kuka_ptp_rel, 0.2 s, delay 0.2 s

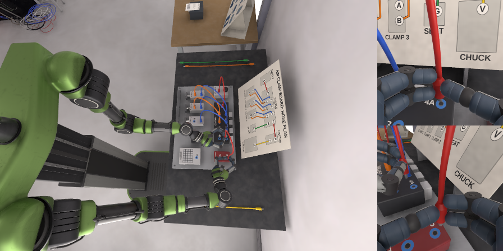R joints -9 25 52 71 -91 -9, 625 80 927, 44 85 -30, 90 -42 12, 4, tips 0 -9 127, 12 12 131, -12 12 132. L joints -1 -11 97 63 -31 24, 611 195 935, 95 21 -25, 17 -97 -16, 4, tips 0 9 128, 12 -12 131, -12 -12 132. Torso joints 700. Base. Camera 531 -116 2014, -12 33 -94, 99 5 -11

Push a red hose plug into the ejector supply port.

R: GRIP(0.0)
L: GRIP(0.0)
